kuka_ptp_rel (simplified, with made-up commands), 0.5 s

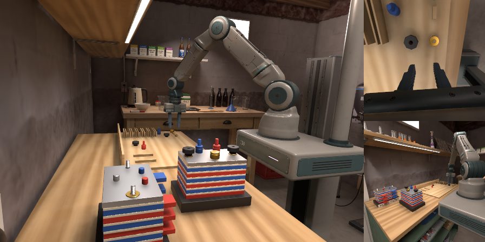R joints 52 40 -2 100 2 40 31, 375 -425 943, 0 0 -100, -100 -7 0, 36. Torso joints 591. Base. Camera 680 756 1180, -28 -95 -17, -96 27 4

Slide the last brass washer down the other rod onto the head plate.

PTP_REL {A1 4.60, A2 3.75, A3 -0.66, A4 -5.83, A5 0.49, A6 1.76, A7 1.72}
